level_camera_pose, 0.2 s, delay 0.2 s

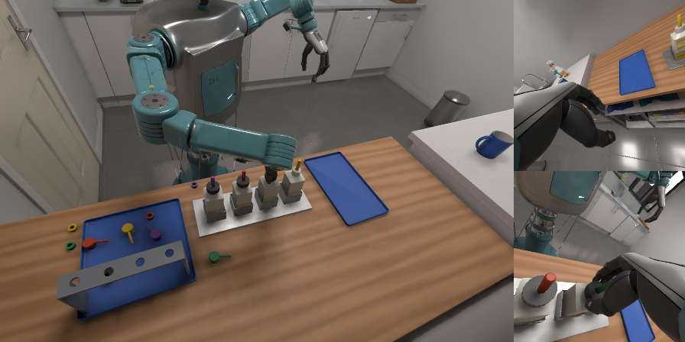R 97 554 483, -1 100 1, 28 -1 96, 32, tips 15 23 124, 24 69 126, 7 70 125. L 258 432 933, 0 100 0, -82 0 58, 46, tips 15 -16 124, 23 -77 125, 6 -77 126. Base. Camera 710, 7 75 66, 100 -10 0
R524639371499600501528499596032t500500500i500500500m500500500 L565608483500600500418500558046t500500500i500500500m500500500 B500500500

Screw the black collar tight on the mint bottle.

R524639370500600500582500557016t501510498i499495499m499495498 L564608483500600500418500558045
